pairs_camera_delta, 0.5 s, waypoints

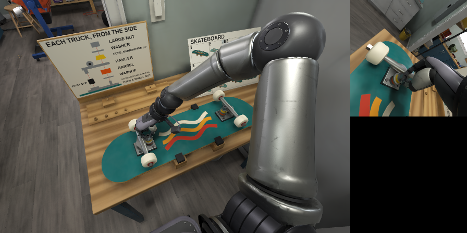R -103 73 592, 0 62 79, -99 13 -11, 5, tips 11 27 104, 13 50 105, 6 38 53, -9 37 47. Base. Head -25 52. Camera 636, 0 -62 -79

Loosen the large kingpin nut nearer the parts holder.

position x=+1 y=+0 z=+0 rotation rx=-0.2 ry=+12.1 rz=+15.0 grip=+4 thumb thumb_x=+0 thumb_y=-3 thumb_z=+0 index index_x=+0 index_y=+3 index_z=+0 middle middle_x=+0 middle_y=+0 middle_z=+0 ring ring_x=+0 ring_y=-1 ring_z=+0 | base forward=+0 left=+0 turn_left=+0.0 | head pan=+0.2 tilt=-0.2
